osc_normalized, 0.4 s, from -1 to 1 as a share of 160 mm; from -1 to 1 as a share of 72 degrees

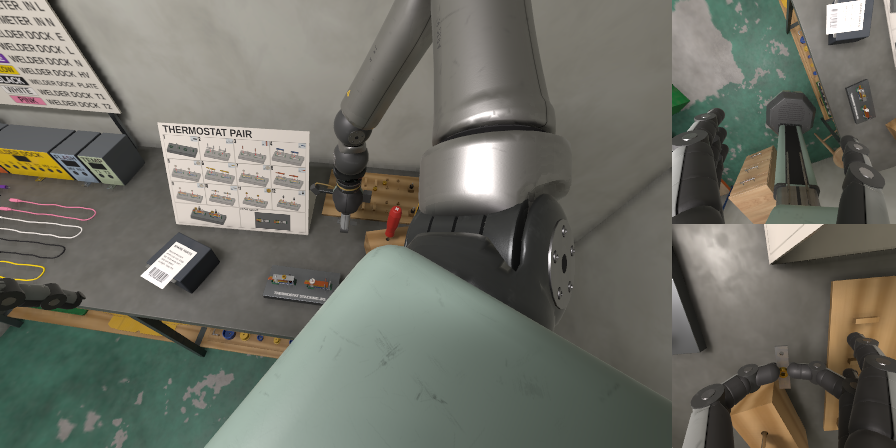R 368 -452 76, 2 -1 -100, 50 -87 2, 7, tips 0 -14 129, 23 77 145, 0 11 131, -23 77 145. L 398 103 402, 0 0 -100, 0 -100 0, 126, tips 0 76 145, 23 -74 147, 0 -74 147, -23 -74 147. Base. Head -52 52. Camera 100 -60 679, 38 -48 -79, -79 -62 0

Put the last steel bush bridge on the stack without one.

[-0.158, 0.702, 0.000, 0.000, 0.000, 0.000, 1.00, 0.000, 0.000, 0.000, 0.000, 0.000, 0.000, 0.000, 0.000, 0.000, 0.000, 0.000, 0.000, 0.000, 0.000, 0.000, 0.000, 0.000, 0.000, -1.00, 0.000, 0.000, 0.000, 0.000, 0.000, 0.000, 0.000, 0.000, 0.000, 0.000, 0.000, 0.000, 0.000, 0.000, 0.000, 0.000, 0.000]
